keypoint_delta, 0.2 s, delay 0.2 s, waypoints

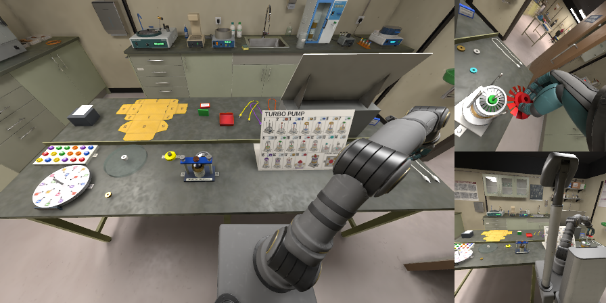R 642 435 339, 5 100 0, 100 -5 0, 18, tips 13 23 104, 18 54 106, 3 53 105. Base. Head 0 50. Camera 688, 0 77 64, 100 0 0

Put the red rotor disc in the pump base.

R500500500516499499485501499t501504499i500496499m500500500 B500471498 E503500
